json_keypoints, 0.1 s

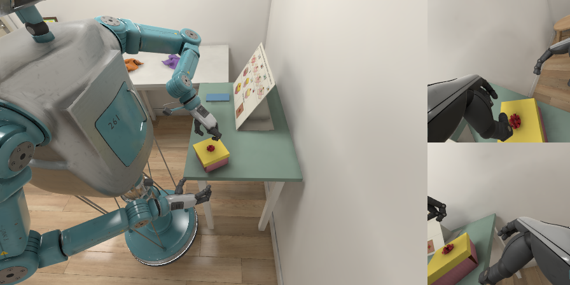R 323 -62 68, 23 88 -42, 96 -27 -5, 85, tips 15 -3 124, 21 97 125, 4 97 125. L 361 90 161, 1 0 -100, -90 43 -1, 23, tips 17 -21 106, 16 -73 108, 6 -44 74. Base. Camera 456 -419 715, -10 66 -75, 100 8 -6
{"right": {"points": [295.9, -167.5, 118.6, 272.5, -47.8, 70.7, 373.4, -76.4, 65.1], "thumb": [15.1, -3.2, 124.3], "index": [21.0, 96.9, 125.1], "middle": [4.2, 96.5, 125.3]}, "left": {"points": [359.9, 91.0, 281.1, 341.3, 99.7, 160.9, 379.9, 81.2, 161.2], "thumb": [16.7, -20.5, 106.4], "index": [16.5, -73.0, 107.7], "middle": [6.5, -43.5, 74.3]}, "base": [0.0, 0.0, 0.000]}

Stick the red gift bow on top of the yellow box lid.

{"done": true}
